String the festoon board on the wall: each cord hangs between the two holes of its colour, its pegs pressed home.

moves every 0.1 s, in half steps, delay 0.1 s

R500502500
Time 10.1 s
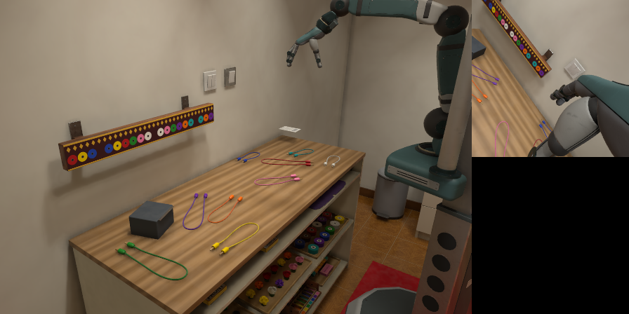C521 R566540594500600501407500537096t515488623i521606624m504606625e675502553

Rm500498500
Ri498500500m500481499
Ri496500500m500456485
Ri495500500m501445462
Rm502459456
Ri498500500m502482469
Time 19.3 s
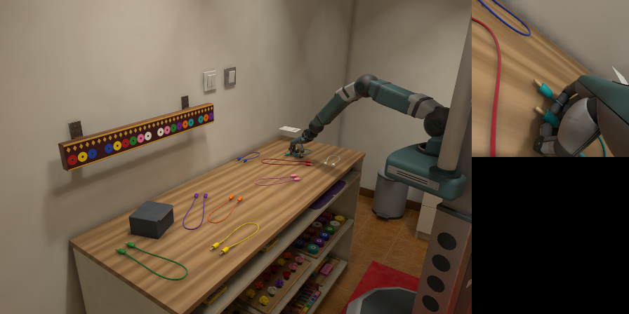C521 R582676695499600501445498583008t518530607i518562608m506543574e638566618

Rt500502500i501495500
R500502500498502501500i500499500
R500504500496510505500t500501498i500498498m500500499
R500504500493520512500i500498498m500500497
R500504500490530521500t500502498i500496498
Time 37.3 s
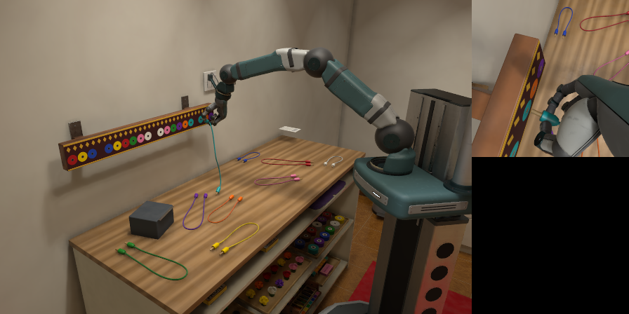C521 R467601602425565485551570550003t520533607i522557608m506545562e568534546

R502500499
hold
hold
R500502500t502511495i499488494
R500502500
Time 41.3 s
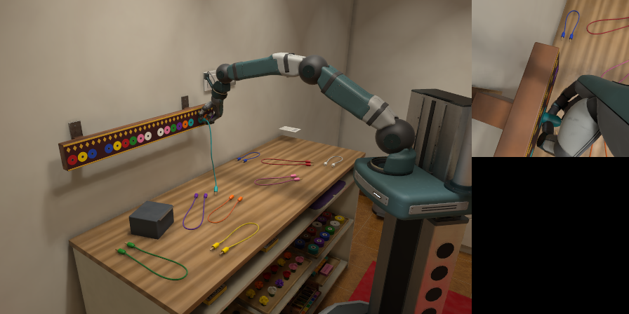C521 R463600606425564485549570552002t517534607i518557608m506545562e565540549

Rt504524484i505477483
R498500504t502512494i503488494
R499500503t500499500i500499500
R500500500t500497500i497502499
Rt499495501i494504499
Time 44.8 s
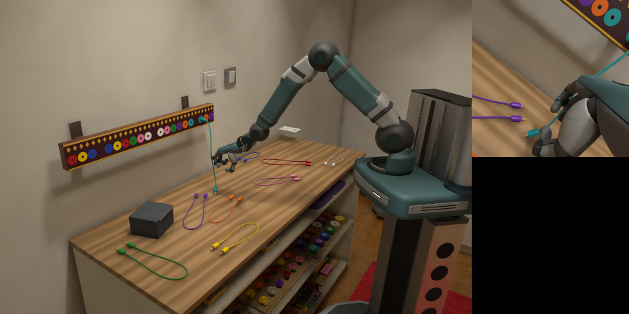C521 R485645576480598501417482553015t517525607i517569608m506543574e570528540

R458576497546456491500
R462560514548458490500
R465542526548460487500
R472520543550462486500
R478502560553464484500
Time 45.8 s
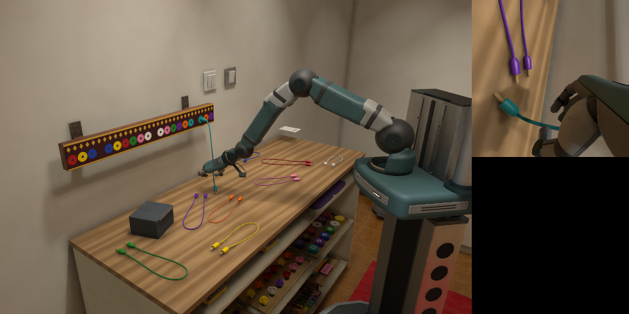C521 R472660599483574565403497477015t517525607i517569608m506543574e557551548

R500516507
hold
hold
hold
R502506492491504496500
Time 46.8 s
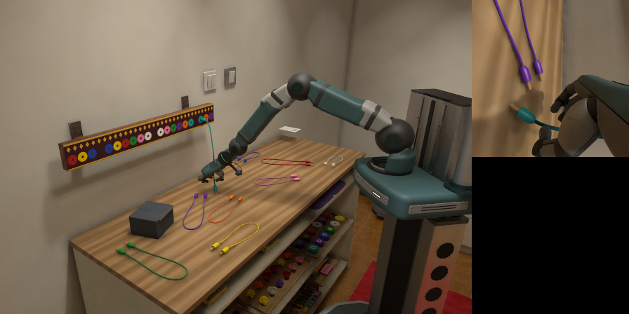C521 R473666595501588547401507489015t517525607i517569608m506543574e556554548

R501500483461530470500
R502488487467530473500
R506490499479524480500
R510500508487516487500
R505502509493508493500
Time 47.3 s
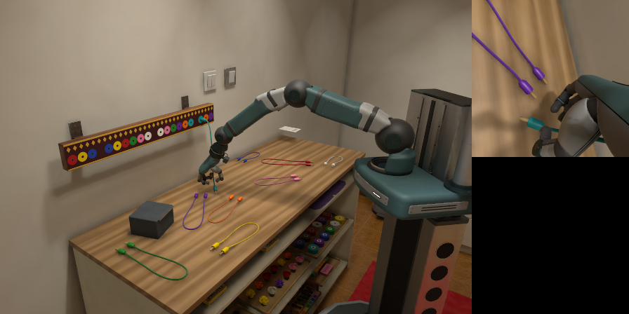C521 R475665591530594517405529508015t517525607i517569608m506543574e554560549

hold
hold
hold
R504520488504492502500
R508536479508486505500
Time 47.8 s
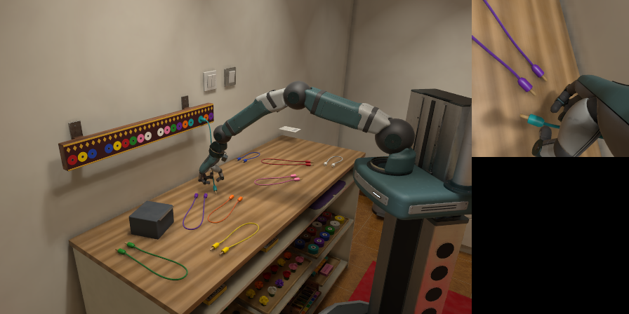C521 R476666592532594515405531509015t517525607i517569608m506543574e553562550

R509538492507490503500
R509532511
R506522513
hold
hold
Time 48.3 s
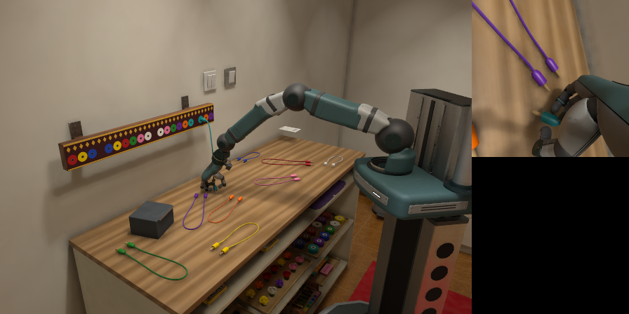C521 R478673592529594520404529504015t517525607i517569608m506543574e553563550

hold
hold
hold
R499506503t500503500i500497500
R500508504t500504500i500495500
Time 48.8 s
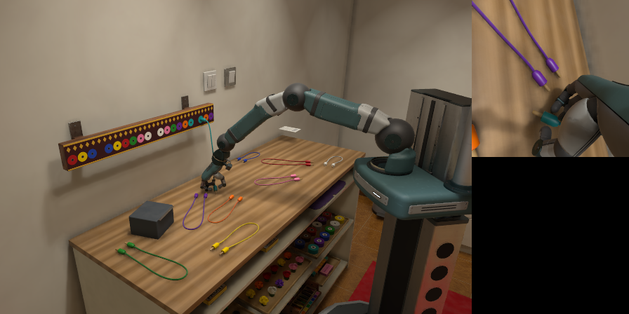C521 R478673592529594520404529504015t517525607i517569608m506543574e553563550

hold
Rt500503500i500495500
Ri500495500
Rt501502500i501495500
Rt501503500i501495500
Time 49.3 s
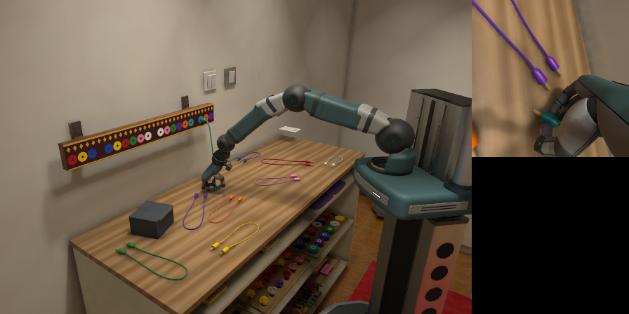C521 R478674592529594520404529504007t517530607i518561608m506543574e553564551

Rt500503500i500495500
Rt500500499i500499499
Rt500502498i501497498m500500498
Rt500503497i501497497m500500497
Rt501504498i501495498m500500497
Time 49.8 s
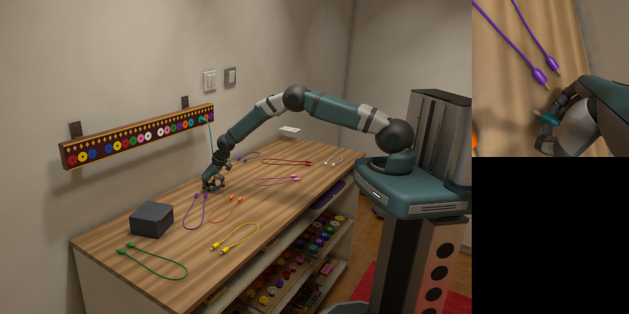C521 R478674592529594520404529504004t518532606i519559608m506543573e553564551

Rt500504499m500500497
Rm500500497
Rm500500497
Rm500500497
R500498500t501504497i501494497m500500497
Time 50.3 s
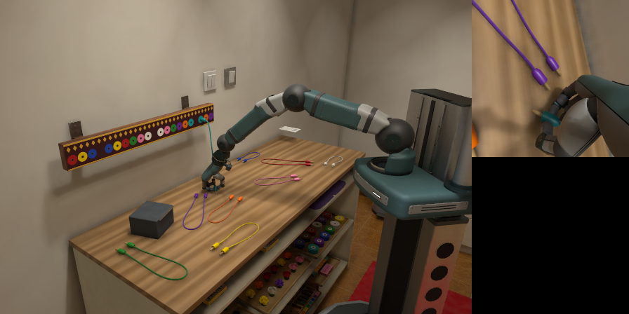C521 R478674592529594520404529504003t518533606i519559608m506543568e553564551

R500476500t501508496i502491495m500500497
R502450499499504503500t501509495i502489494m500500497
R509430492495520510500t501510495i502488494m500501498
R518422487491538520500m500501498
R525426483488548526500
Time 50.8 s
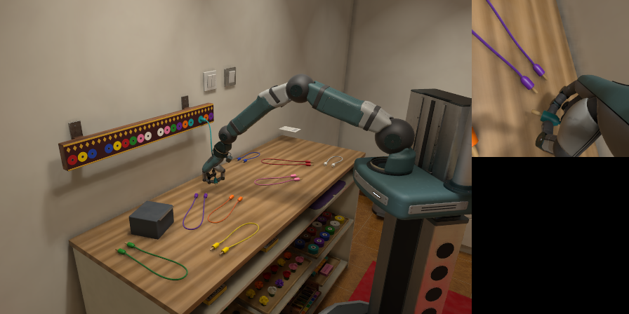C521 R479662591526595515404524513002t518533606i521558608m507544564e555556549

R529436482486552530500
R529444482484554531500
R531448481481552530500
R531450478479550531500
R531452478479550534500
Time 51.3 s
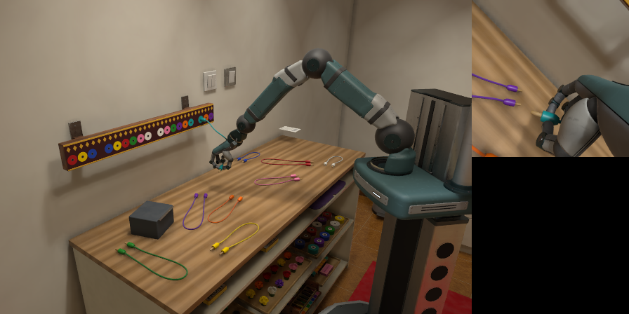C521 R485645585499600493417503556002t518534606i522558608m507545563e567534544

R530452479477548535500
R530452479475548536500
R531454478474546537500
R529450478473542536500
R518426484478530525500
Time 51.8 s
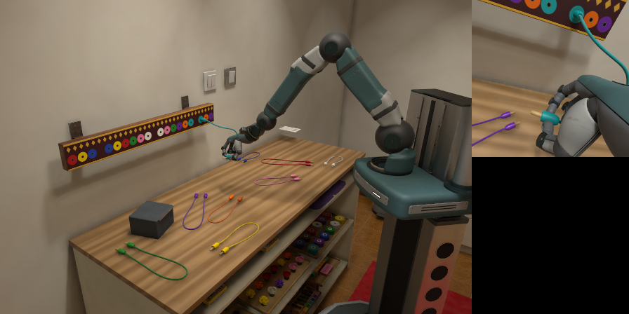C521 R492632579460590480449496586002t518534606i522558608m507545563e578521539

R503406493481522514500
R483412503471526506500
R468434508460534504500
R460458511456540501500
R460472511455542499500t502509496i499488493
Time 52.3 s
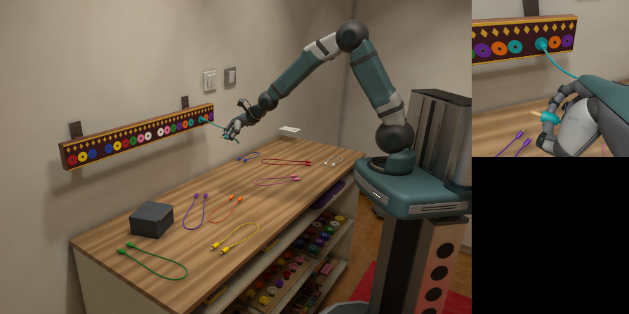C521 R489610578444577471475518595002t518534606i522558608m507545563e589513532

R458476512455544499500
R456478513457548498500
R456480513458548497500
R453482512461550498500
R454484509463552497500
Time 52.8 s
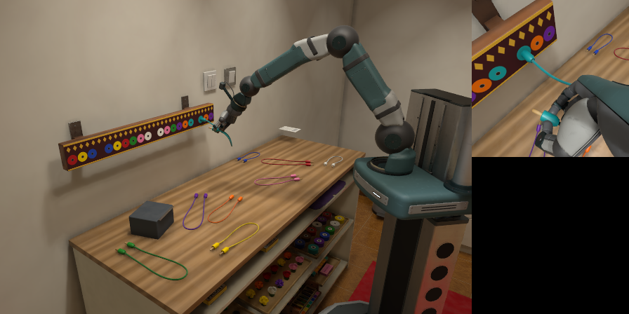C521 R477603581431565468515555582003t519533606i518558608m507545563e583517534

R454484509464552494500
R444490520471546494500
R436498533478536495500
R441508534489522497500
R457510526496510500500
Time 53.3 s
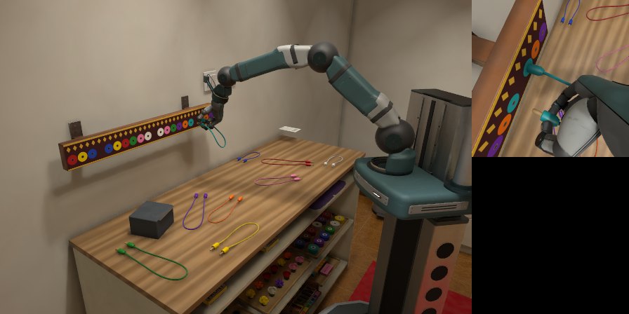C521 R462600587424562481546572552003t519533606i518558608m507545563e569529539

R479504515
hold
hold
hold
hold
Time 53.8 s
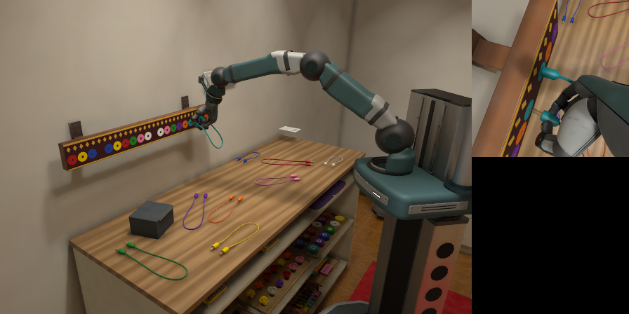C521 R458601590423562483547573551003t519533606i518558608m507545563e564536542

hold
R500502500504496502500
R501500502508492505500
R499500503505494504500
R498502504t500511495i502488494
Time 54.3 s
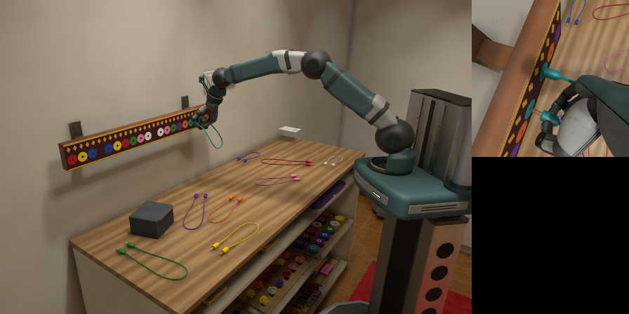C521 R458601590422560482543572554003t519533606i518558608m507545563e565535542

R493504504
R493502504
R498500504
R500500504
R500498504
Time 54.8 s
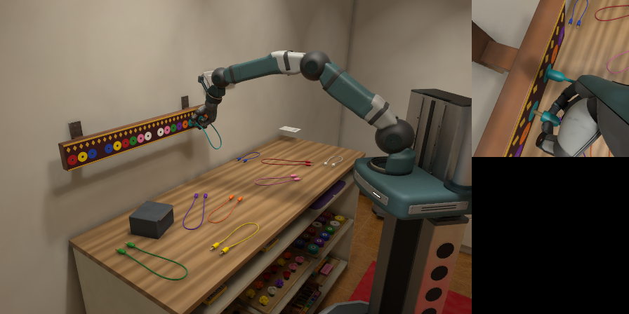C521 R456601591422560482543572555003t518534606i518558608m507545563e564536542

hold
hold
hold
R501500502
Rt502517490i504482488
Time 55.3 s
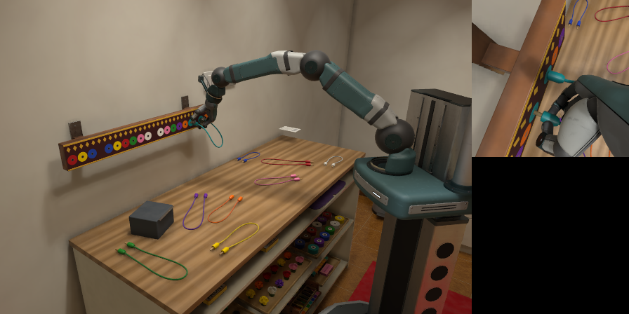C521 R456600592422560482543572555003t518534606i518558608m507545563e564536543

Rt503525483i506475481
R498500501t503526483
R498498504i506475481
R494498506t504525483
R491498508t504525483
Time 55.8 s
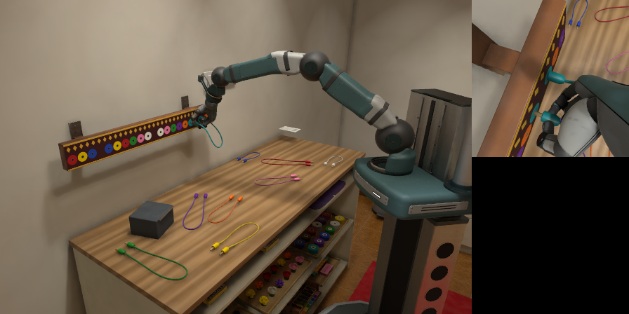C521 R456600592422561482543572555001t517535606i518558608m507545563e564536543

R489500509
R486500511501500502500
R486500511
R487498510
R484500512
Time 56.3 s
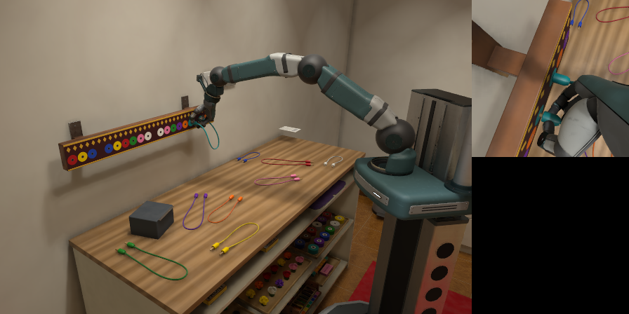C521 R455600593422560482543572554001t517535606i518558608m507545563e563539544

hold
R486500508501500502500
R486500508
hold
hold
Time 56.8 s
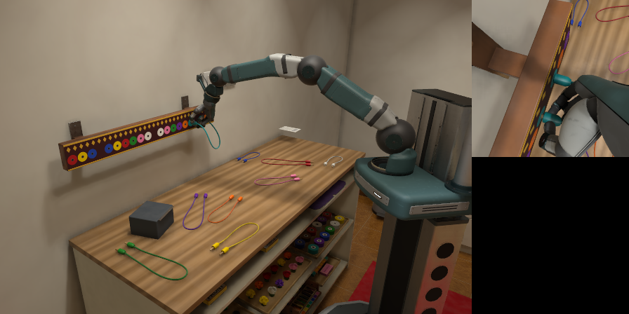C521 R454600594422560483544572554001t515535605i518558608m507545563e562540544

hold
R493500504
R499502498t506520488i505479485m500500501
R499502498t504507497i502494494m500499506
R501500497t502494501i499507498m500498508
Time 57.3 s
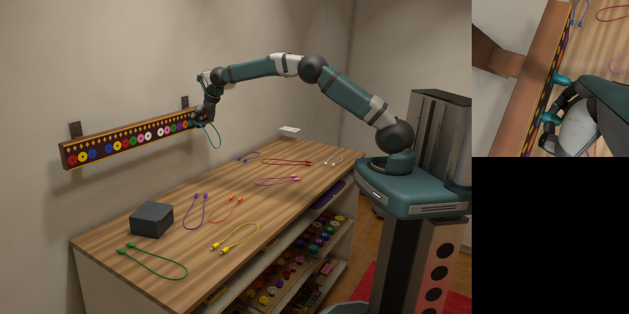C521 R455600594422560483543572554001t516535606i518558609m507544564e563538544

R509500492t501491500i499510499m500500506
R519500486499498498500t501489501i498510500m500500506
R526500477t500494500i498509500
R524498474500498500500t500498500i499506500
R511492477500496500500t500501500i500501500
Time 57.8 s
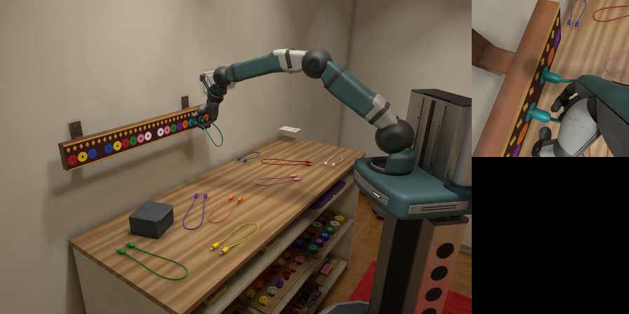C521 R459599590422560482543572554018t517524606i517571607m507543574e566534542

R496484479i500497500
R492486484499496498500
R494490490
R491494501
R486500508i500498500
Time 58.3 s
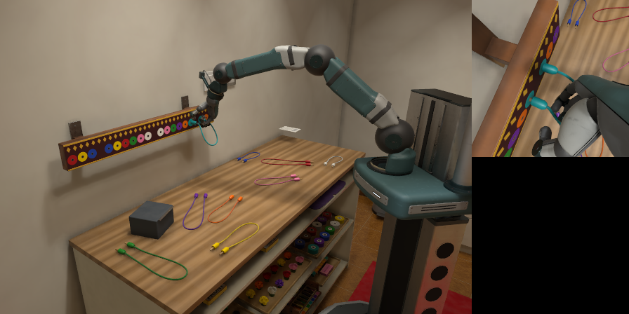C521 R458596586423560480542572556016t517525606i517570607m507543574e567531540

R484502512
R482502513
R481502514501500502500i500499501
R481502514
R481502514
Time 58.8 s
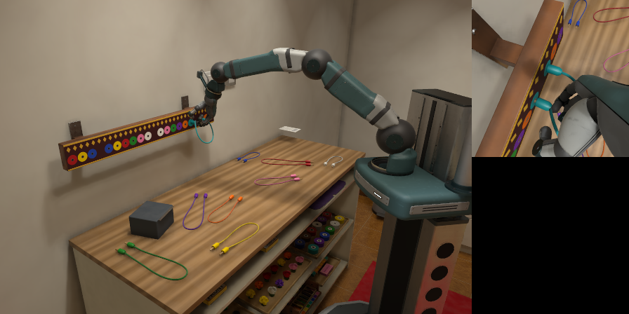C521 R456596587423561480543572555015t517526606i517568606m507543574e565535541

R481504514i500499502
hold
R481504514
R481502514502498503500i500500503
hold
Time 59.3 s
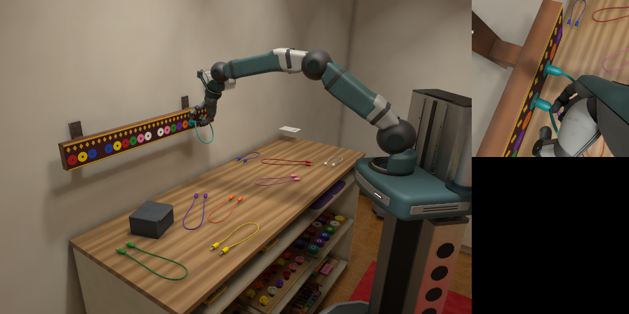C521 R457596587423561481543572554015t517526606i517568607m507543574e564535541

hold
Ri500501502
R477504512
R476504515
R475506517
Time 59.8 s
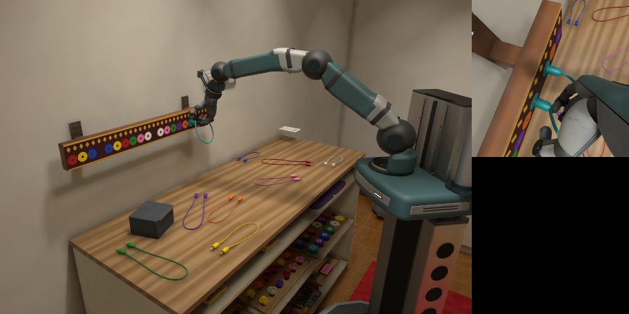C521 R457595587423561481543572554015t517525606i517568608m507543574e565535541

R475506520
Ri500501502
hold
hold
hold
